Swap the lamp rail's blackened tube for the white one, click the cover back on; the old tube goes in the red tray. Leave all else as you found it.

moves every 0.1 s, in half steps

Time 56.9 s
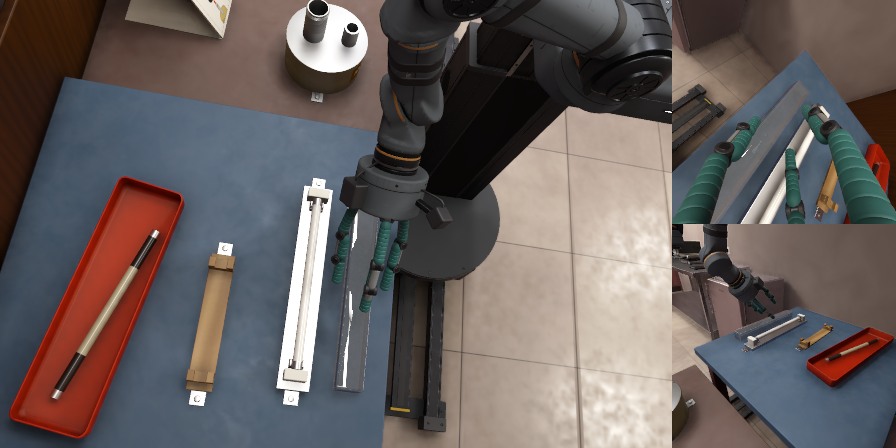C568 R547707299492573432492431428074e547594350

hold
hold
hold
hold
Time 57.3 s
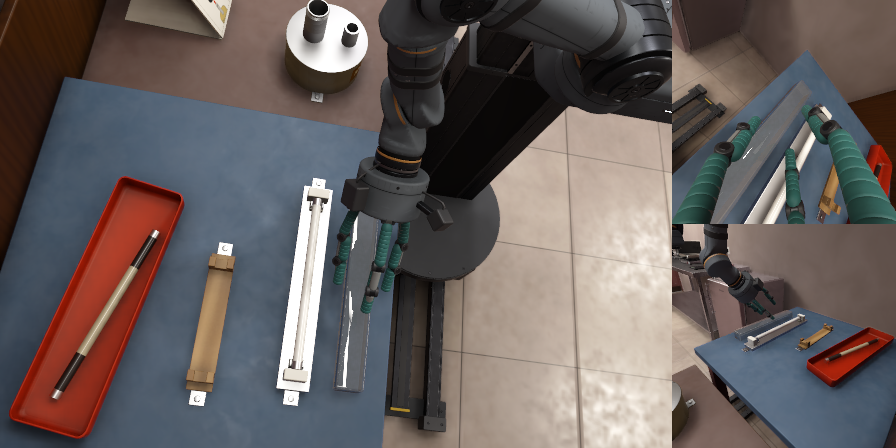C568 R548708299492573432492431428074e546595349

R498514499
R500530500
R500546500
R500552500500502500473
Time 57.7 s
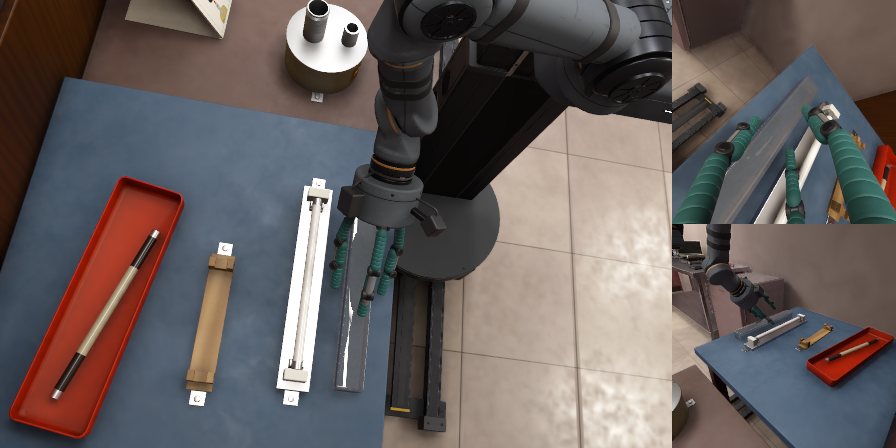C568 R548715299493573432492431428074e544602349

R500536500
R500516500
hold
hold
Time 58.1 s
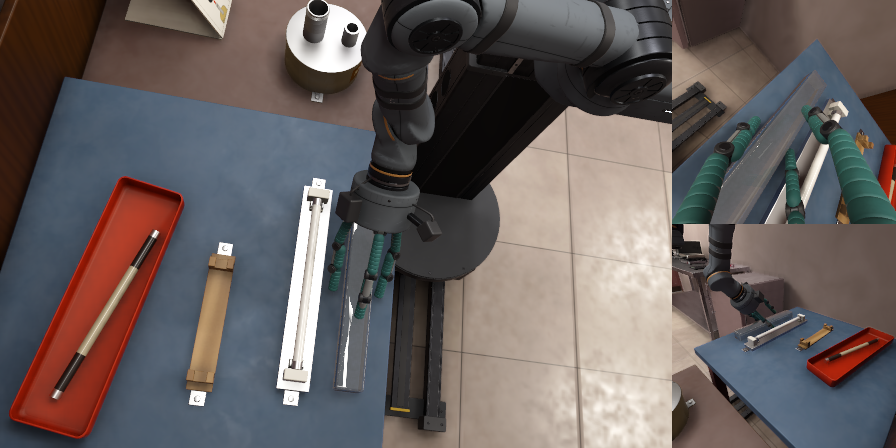C568 R548719299492573432492431428073e543607349

hold
hold
hold
hold
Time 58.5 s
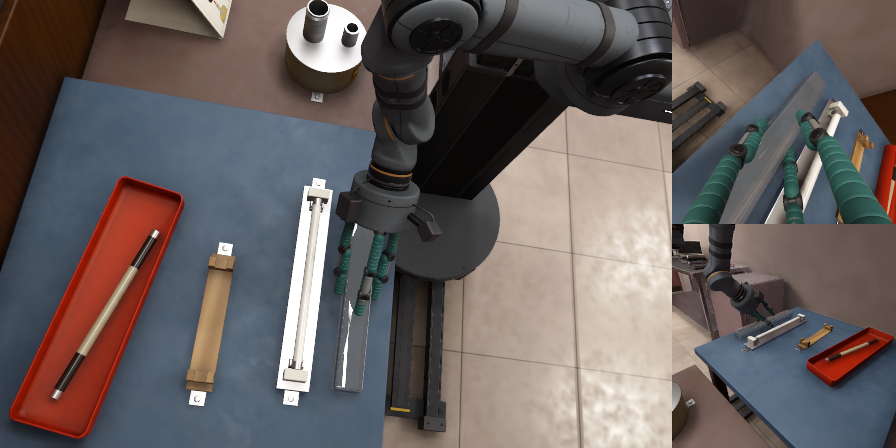C568 R548719299492573432492431428052e543607349

hold
R500480500
R500460500
R497442501500500500506
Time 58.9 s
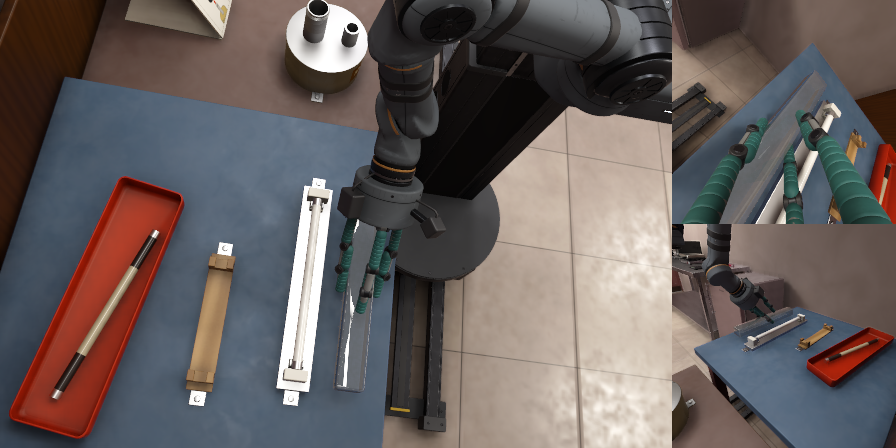C568 R548713299492573432492432428051e544602349

R493436501499498502500
R466448502501498507500
R437468505503500512500
R421486506504500515500
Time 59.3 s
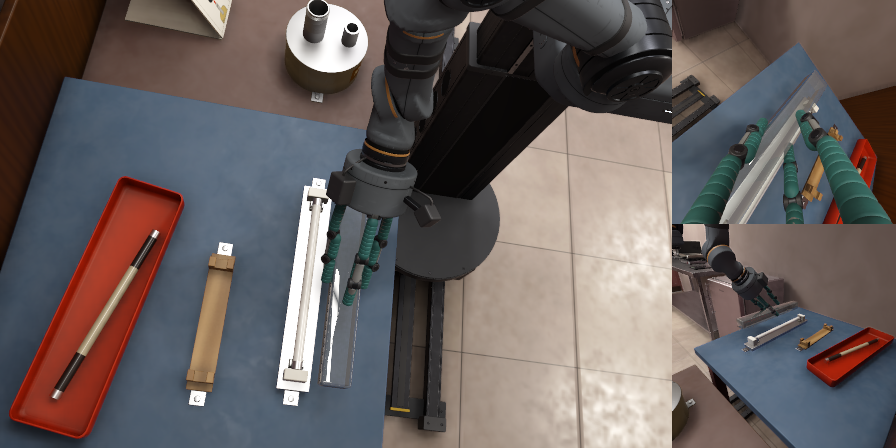C568 R538703300488573433497432426051e549590350

R426498504504500515500
R448510503501502512500
R475518502501502507500
R491514500
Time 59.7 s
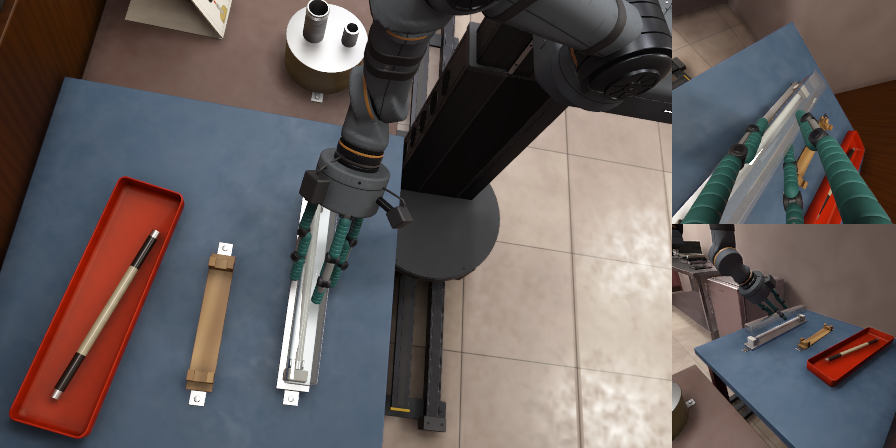C568 R529706300482573434501434425051e547592350

hold
hold
hold
R501510503
R501520503500498500500
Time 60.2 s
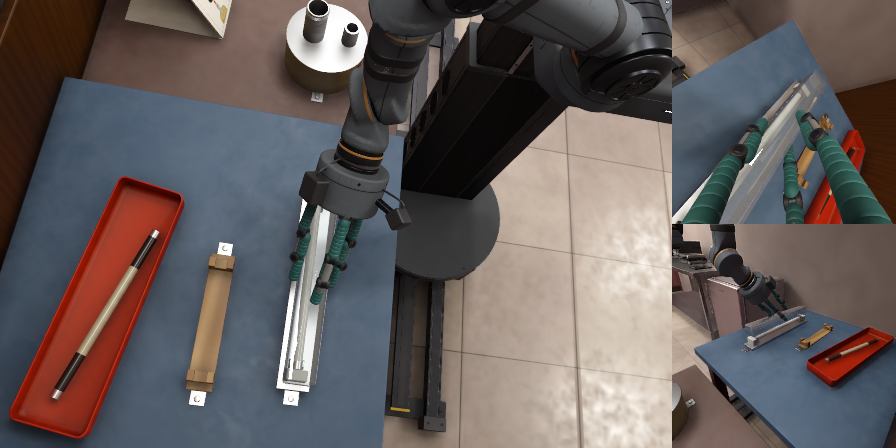C568 R529707300482574435501434425051e547594350

R500516504
R499508506498500499500
R499502506497500501500
R498502504497500501500
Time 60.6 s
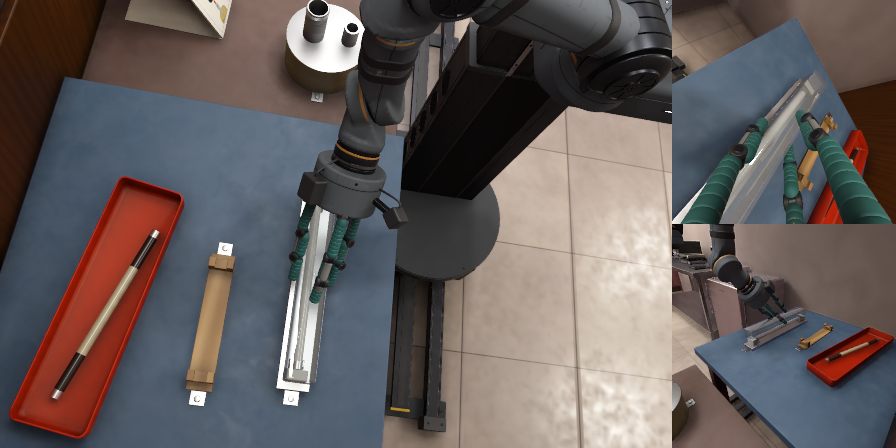C568 R529709301483573434502433426051e545597352

R497504501
R494504499
R494504499499500493500
R496506500498500486500
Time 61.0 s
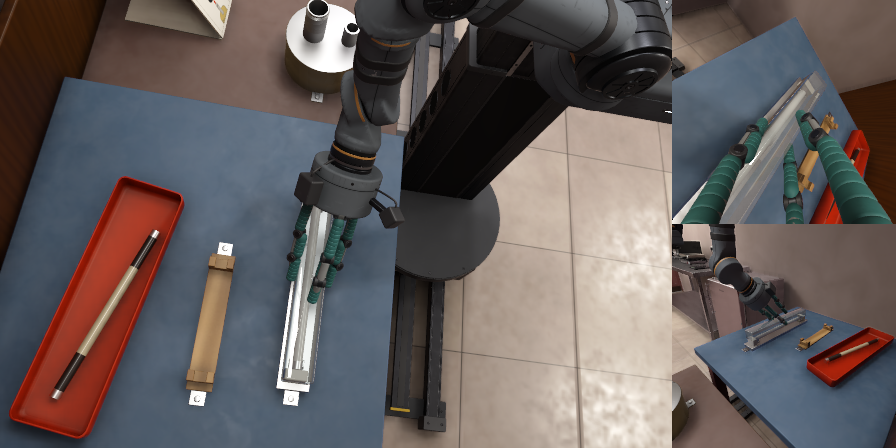C568 R528710301484572433500432427051e543598352

R495510502497500481500
R497510501498500484500
R499506502500500491500
R500502500
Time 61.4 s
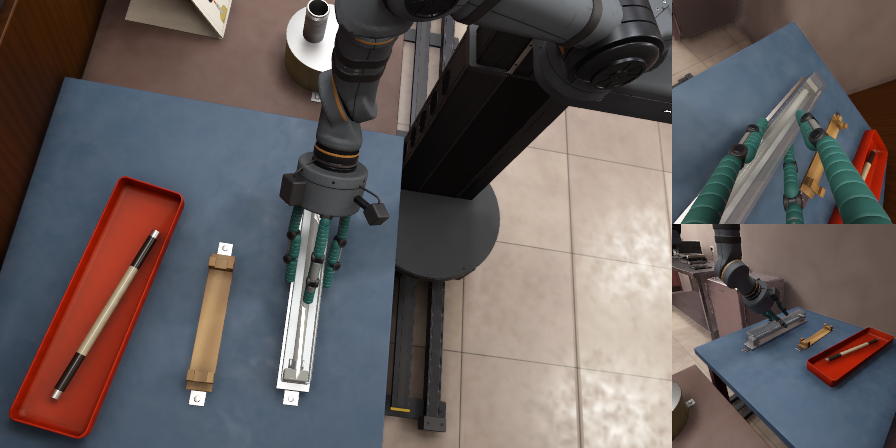C568 R527712302492573432492432428051e540600354

hold
R500500500500500500500
hold
R500500500500500500490
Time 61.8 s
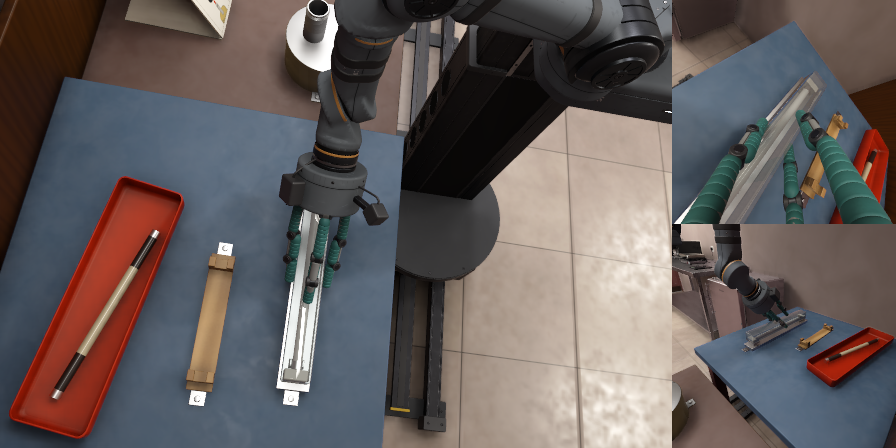C568 R527712301492573432492432428051e540600354

R501510498
R503520499
R500526500
R499528502
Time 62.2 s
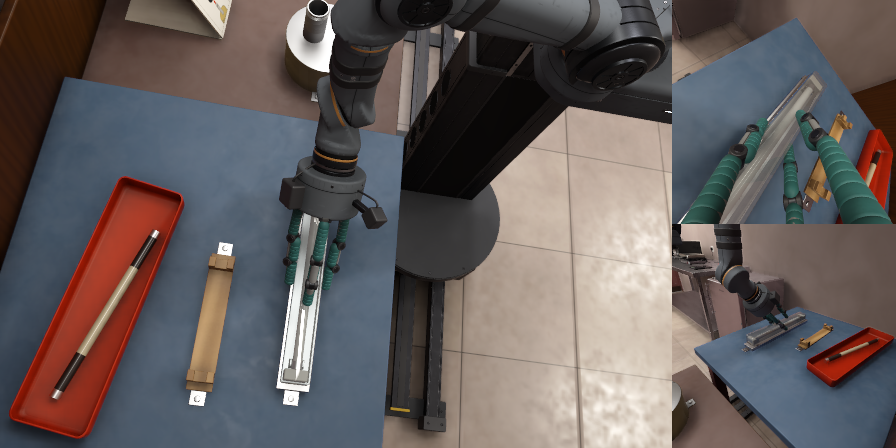C568 R527716301492573432492431428051e539603353

R501526503
R502534501
R500534500
R500532500
